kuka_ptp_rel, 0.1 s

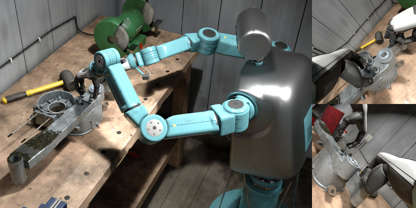R joints 113 -16 -94 49 -134 29 -123, 679 253 113, 44 38 -81, 61 53 58, 0, tips 21 44 80, 17 51 125, 6 43 74. L joints 100 50 -45 79 64 -94 16, 642 384 153, 0 1 -100, -100 3 0, 42, tips 15 -19 125, 24 -76 126, 6 -75 125. Torso joints 159. Camera -212 1425 1142, 38 -69 -61, -87 -50 3

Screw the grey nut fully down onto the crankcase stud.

R: PTP_REL {A1 -0.01, A2 -0.03, A3 -0.01, A4 -0.07, A5 0.05, A6 -0.03, A7 -0.05}
L: PTP_REL {A1 0.22, A2 0.53, A3 0.29, A4 -1.50, A5 -0.20, A6 0.36, A7 -1.32}
L: GRIP(73.5)
L: SET_thumb({thumb_x 0.0, thumb_y 6.1, thumb_z 0.1})
L: SET_index({index_x 0.0, index_y -6.2, index_z 0.1})
L: SET_middle({middle_x -0.3, middle_y -6.1, middle_z 0.1})
